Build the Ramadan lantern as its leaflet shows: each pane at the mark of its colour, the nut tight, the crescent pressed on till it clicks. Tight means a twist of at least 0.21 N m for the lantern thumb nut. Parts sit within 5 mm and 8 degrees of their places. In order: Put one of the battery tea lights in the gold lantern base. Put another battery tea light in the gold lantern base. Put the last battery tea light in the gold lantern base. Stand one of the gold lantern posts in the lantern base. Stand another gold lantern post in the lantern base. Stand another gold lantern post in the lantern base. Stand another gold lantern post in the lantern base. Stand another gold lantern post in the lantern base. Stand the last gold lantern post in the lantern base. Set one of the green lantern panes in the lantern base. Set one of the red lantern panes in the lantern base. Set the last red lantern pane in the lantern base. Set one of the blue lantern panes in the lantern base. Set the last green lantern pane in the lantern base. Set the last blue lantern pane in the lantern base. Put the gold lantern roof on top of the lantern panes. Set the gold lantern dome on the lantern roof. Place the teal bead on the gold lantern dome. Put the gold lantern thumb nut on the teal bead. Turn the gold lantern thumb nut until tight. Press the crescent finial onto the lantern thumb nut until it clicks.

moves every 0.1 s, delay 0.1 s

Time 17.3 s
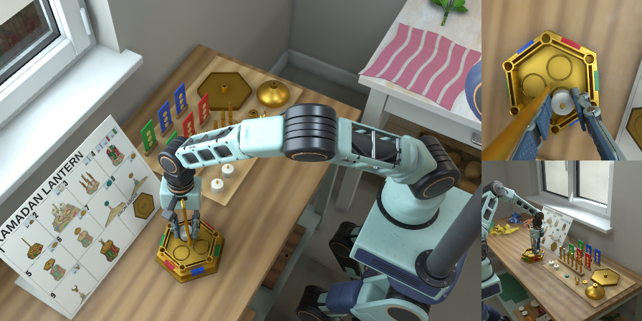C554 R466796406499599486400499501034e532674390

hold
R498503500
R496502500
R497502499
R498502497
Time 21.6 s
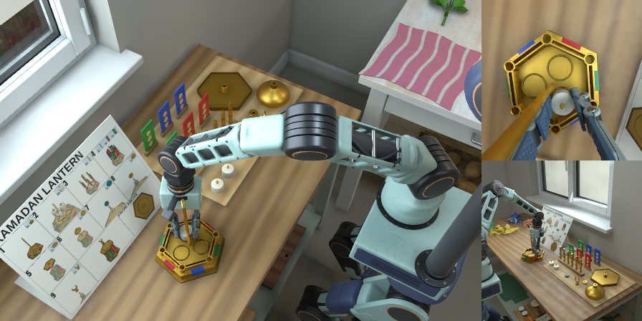C554 R467796406500599486400500501034e532674391

R500505500
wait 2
R499503500
R497502500
R498502499
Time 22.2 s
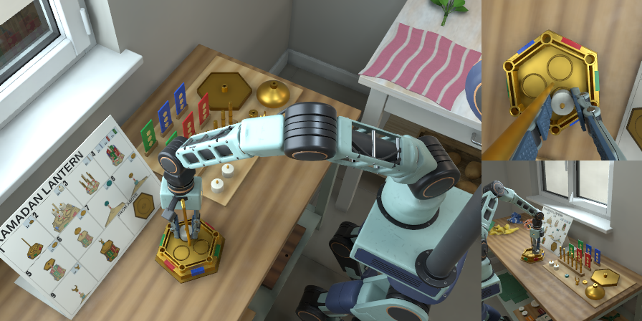C554 R467796406500599486400500501034e532674391

R499502498
R501502497
R503502497
R504502499
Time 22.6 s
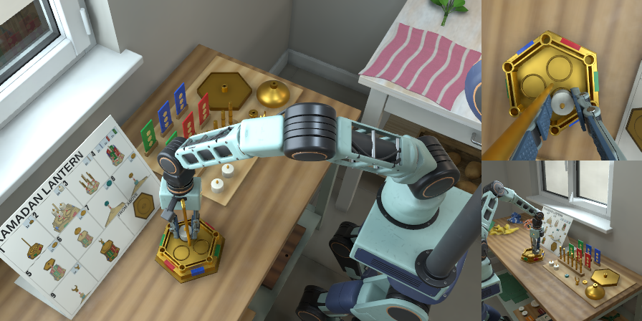C554 R466796406499599487400500501034e532674391

R503502501
R502502503
R501502503
R500502503
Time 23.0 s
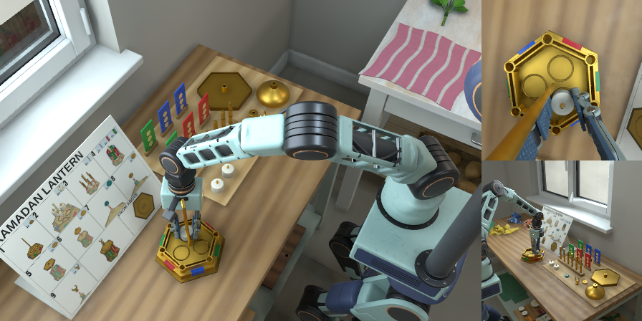C554 R467795406499599486400499501034e532673391

R498502503
R497502502
R497502500
R499502499
